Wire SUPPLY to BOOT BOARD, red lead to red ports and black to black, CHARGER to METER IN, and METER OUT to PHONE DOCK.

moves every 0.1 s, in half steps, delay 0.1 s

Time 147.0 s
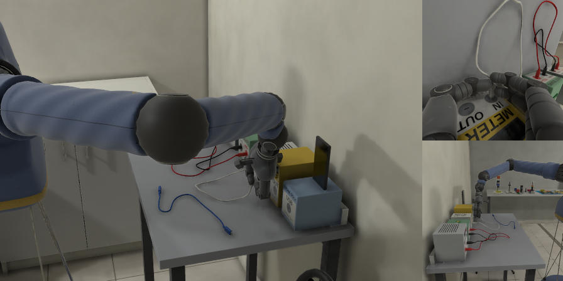C524 R534679584492583555481444581000t500487658i515504661m485513661e482576447

R505496503500500500500t500509495i500492495m500490495
R505496503t500511494i500490494m500488494
R505496503t500513493i500489493m500487493
Rt500515491i500487492m500485492
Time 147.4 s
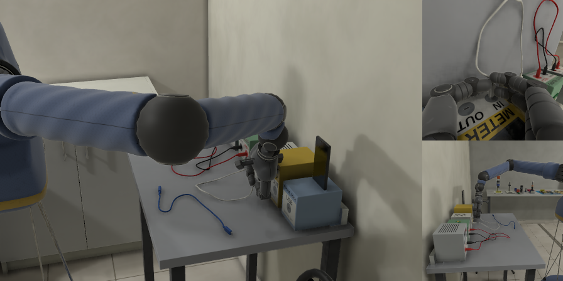C524 R534679584492583556481444581000t500487658i515503660m485513661e482576447

Rt500516489i500486490m500483490
Rt500518488i500485489m500482489
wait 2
R507496502
R509494504
R512494505
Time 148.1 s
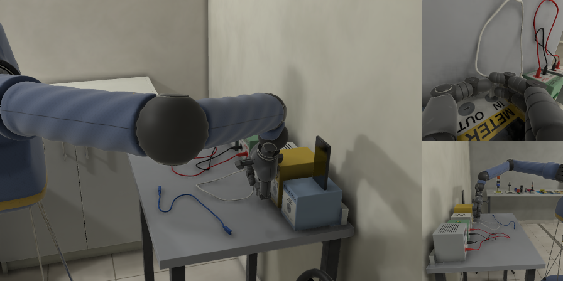C524 R534679584492583556481444581000t500488658i515502660m485514661e482576447

R514494505
R516494506
hold
hold
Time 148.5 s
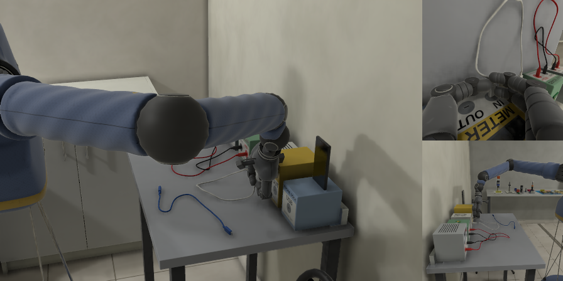C524 R535679584492583556481444581000t500488658i515502660m485513661e483576448

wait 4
R509494504t500516489i500489491m500484491
R507494502t500505496i500502496m500494495
R505494503t500492499i500517500m500506498
R502494501t500487501i500519500m500510499
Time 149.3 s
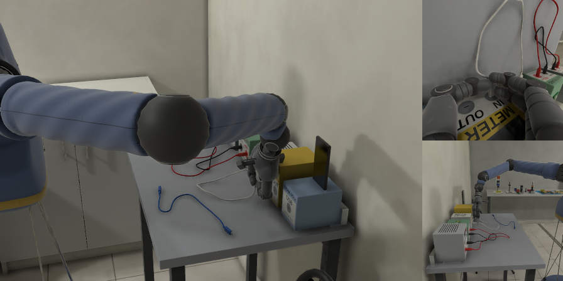C524 R535679584492583556481444580000t500487658i515503660m485514661e482576448

R498494501t500486502i500519501m500511500
R492498500t500493501i500509501m500506501
R492496500
Rt500501500
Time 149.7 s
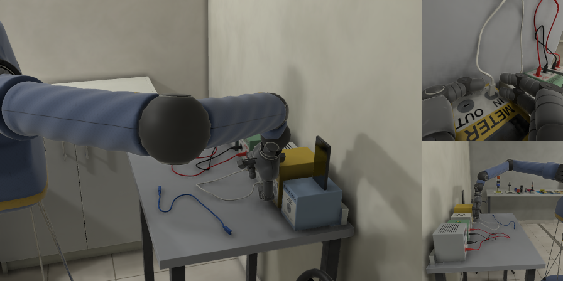C524 R536679585493583556481444581027t500474659i515523660m485524660e482576448

Rt500501500
hold
R498496501
R497490497
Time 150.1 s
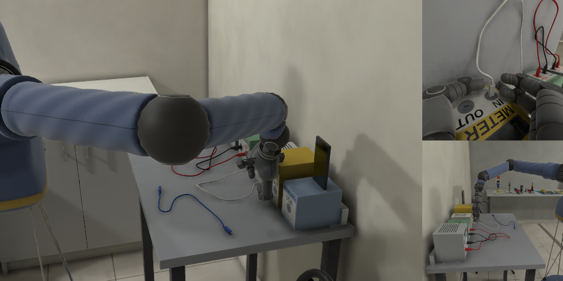C524 R535679584493583556481444581026t500475659i515524660m485524660e482576448

R495484491
R494476485
R491470482498500499500
R475470484493500491500
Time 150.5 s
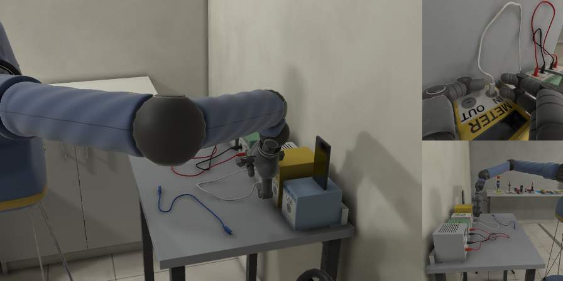C524 R534675582493583556481444581026t500475659i515524660m485524660e481576445

R454478490487500485500e480478481
R435484499480492472500e488466495
R424488504471482462500
R422492509466472460500
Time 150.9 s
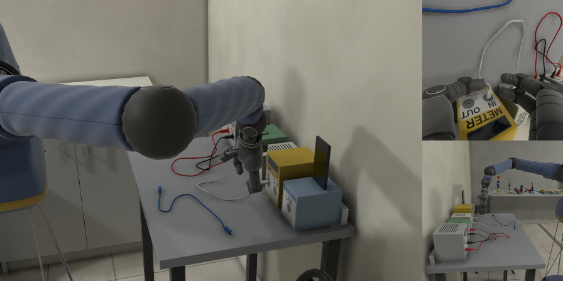C524 R525672580504589546470457585026t500475659i515524660m485524660e477571443

R420498510462466461500
R418500510459462466500e541436582
R418500512459458472500e545428602
R419502514459454478500e546430614
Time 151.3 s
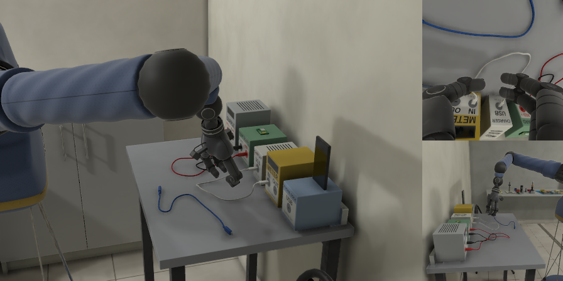C524 R508672581521595525441492580026t500475659i515524660m485524660e483559454

R417504515460452484500e542436623
R415504515462450492500
R415506515466448499500
R415508515471446506500
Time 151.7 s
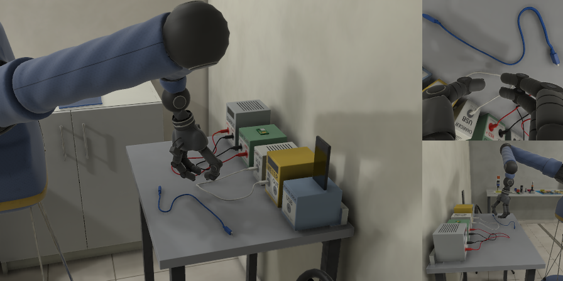C524 R491673583526596507417518553026t500475659i515524660m485524660e491545479

R417510515474446511500e518482580
R417512515478446519500e515492560
R417514515484448523500e515506537
R425518514492456525500e514522513
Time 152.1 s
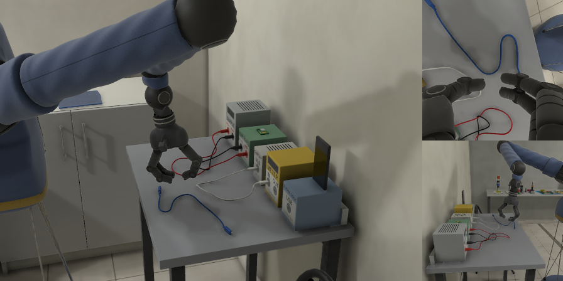C524 R474676585516599499402516513026t500475659i515524660m485524660e495540497

R437520513498464523500e512530497
R457522508501478518500e511534487
R472520506504490513500
R487512504
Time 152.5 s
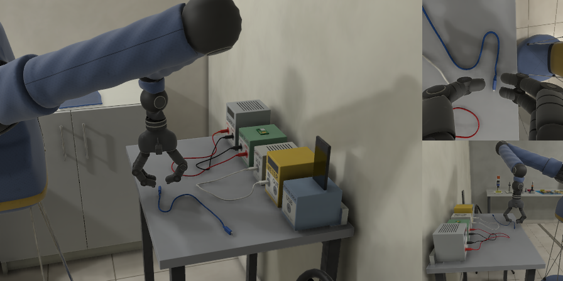C524 R462680587502600499400502491026t500475659i515524660m485524660e498544501

R493504504
hold
hold
hold
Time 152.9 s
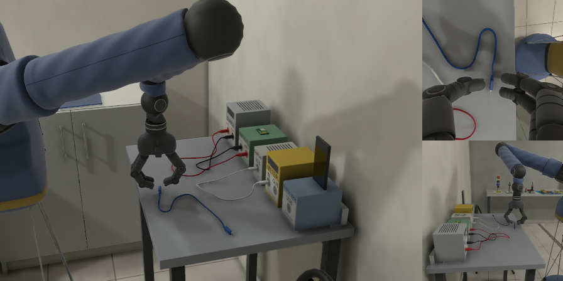C524 R461682588500600500400500490026t500475659i515524660m485524660e499547500

hold
R498498501499500498500t500505500i500495500m500495500
R496498501501500496500
R496500501500500494500i500494500m500495500
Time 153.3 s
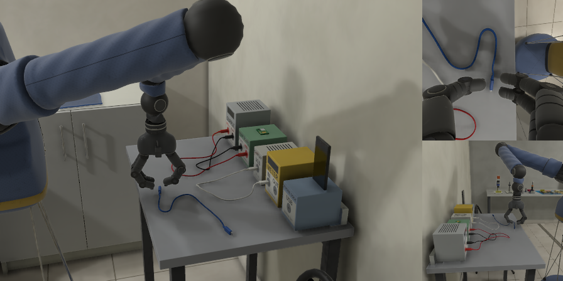C524 R461682588501600500400501490022t500477659i515521661m485522660e499546500

R494500502500500494500t500503500i500495500m500495500
R491500507501498496500t500503500m500496500e497484513
R483504515503496497500t500503500e479432551
R480506518501496498500t500501499i500498499m500498499e459376590
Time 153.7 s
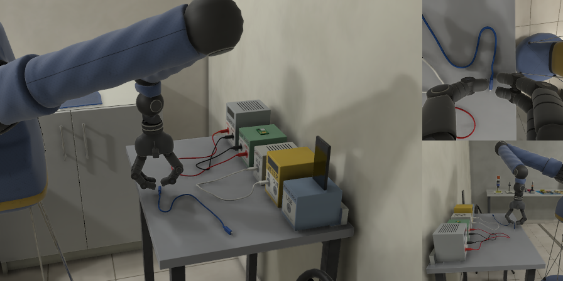C524 R460682589505600501401505490012t500482659i515516660m485516660e499545503

R488502510501498496500t500505497i500494498m500495498e436352607
R503496495500502494500t500501499i500498499m500498499e418352602
R514490484500506494500t500500501i500501501m500501501e420378578
R511490487i500503501m500502501e449432541
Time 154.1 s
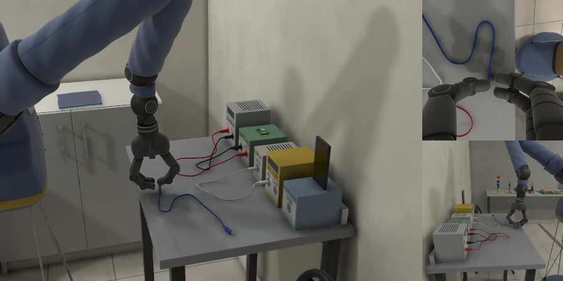C524 R459683589509600501401509490006t500484657i515513659m485513659e486516526

R503496495502502499500e481474514
R500500500e494492508
Re494494510
R497498503499500498500
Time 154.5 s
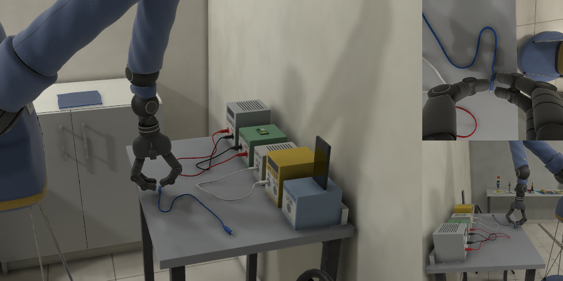C524 R461683588510600502401510491009t500484659i515515660m485515660e479505533

R497500503
hold
hold
hold
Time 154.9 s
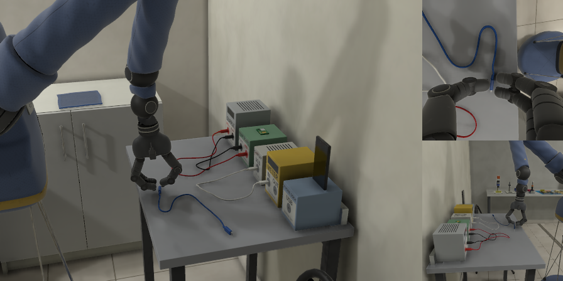C524 R461683588510599502401511491009t500484659i515515660m485515660e478505535

hold
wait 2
Re505502505
Re513502509
Re521506507
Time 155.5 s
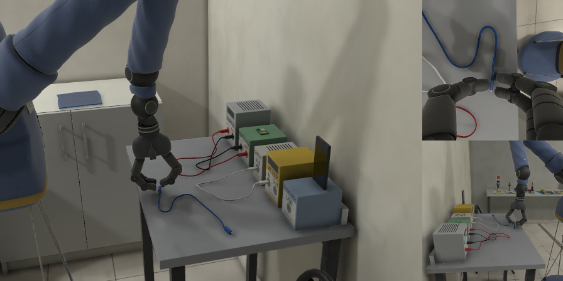C524 R461683588510599502401511491009t500484659i515515660m485515660e478505536

R499500502e526510503
Re528512505
Re530510504
Re533512505
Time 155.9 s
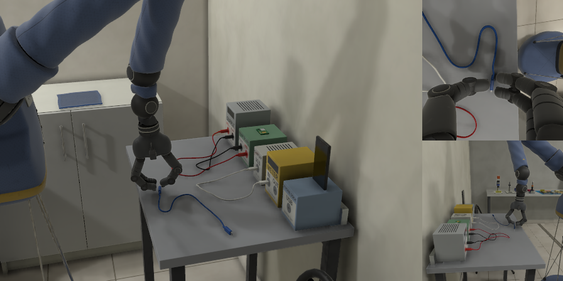C524 R461683588510599502401510491009t500484659i515515660m485515660e483505538

R498498501e535512505
Re535514505
Re535514505
R496498501499500498500e533514505
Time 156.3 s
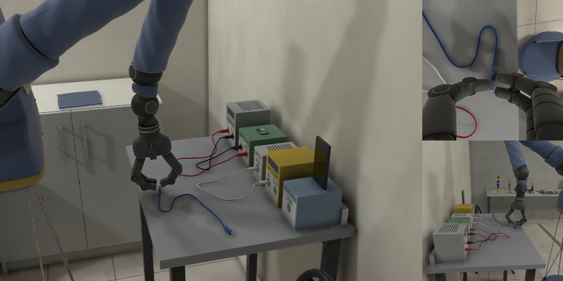C524 R461683588510599502401510491009t500484659i515515660m485515660e489506540

Re532514502
Re529514498
Re526512497
R498498501500500500500e526512495
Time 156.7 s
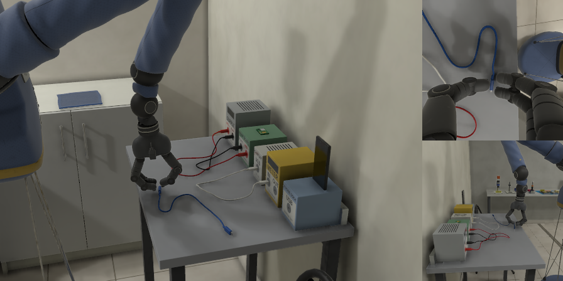C524 R461683588511599502401511491009t500484659i515515660m485515660e495509542

Re524510497
Re522510498
Re520510497
R496496501e515508494
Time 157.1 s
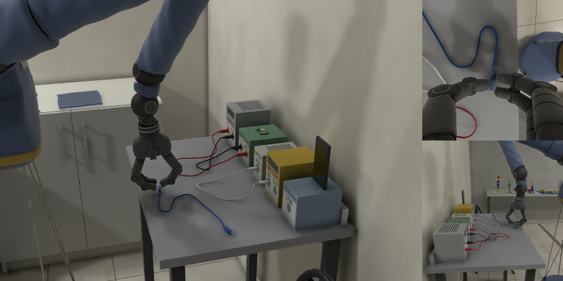C524 R461683588510599502401511491009t500484659i515515660m485515660e500510543

Re511506495
R498496501e509504493
Re506504492
hold
